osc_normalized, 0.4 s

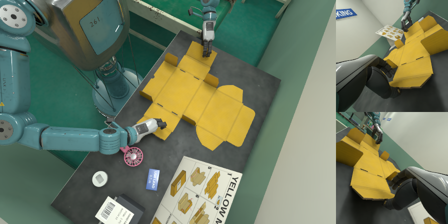R 520 -232 860, 18 25 -95, 54 78 31, 41, tips 15 18 124, 21 75 125, 4 74 125. L 517 234 860, 18 -25 -95, -55 78 -30, 41, tips 14 -18 124, 21 -75 125, 4 -74 125. Base. Camera 635 -367 1581, -14 30 -94, 86 51 4

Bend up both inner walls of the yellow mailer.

[0.000, 0.274, 0.269, 0.000, 0.000, 0.000, 0.17, 0.000, 0.000, 0.000, 0.000, 0.000, 0.000, 0.000, 0.000, 0.000, 0.006, -0.272, 0.275, 0.000, 0.000, 0.000, 0.17, 0.003, -0.006, 0.007, 0.000, 0.000, 0.000, 0.000, 0.000, 0.000, 0.000, 0.000, 0.000]
